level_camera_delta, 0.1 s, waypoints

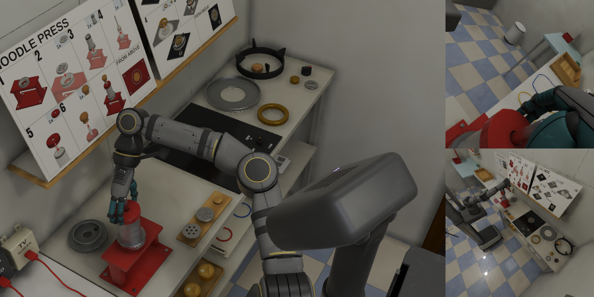R -230 962 809, 1 100 0, -37 1 -93, 60, tips 13 5 105, 18 77 106, 4 77 105. Base. Camera 1186, 0 69 73, 100 0 0

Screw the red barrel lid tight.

R500500500500540500486t500515500i499491501m500496500 B500501500
